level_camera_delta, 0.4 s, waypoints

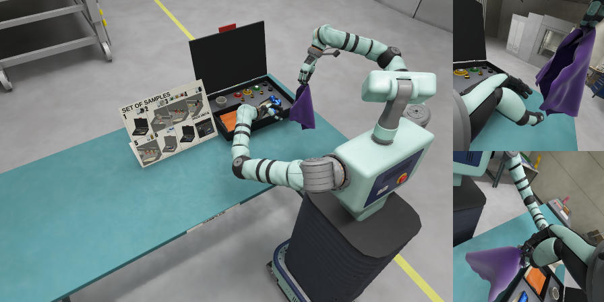R 345 832 1140, 5 100 -5, -76 0 -65, 0, tips 13 37 102, 19 46 104, 4 46 103. L 257 997 1113, 89 43 -16, -18 0 -98, 42, tips 13 -12 104, 18 -66 105, 3 -67 105. Base. Camera 1180, 0 75 66, 100 0 0

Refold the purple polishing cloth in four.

R500500500t502510495i499491496m500498499 L523502506500513499499t500500500i500501501m500501500 B499500500
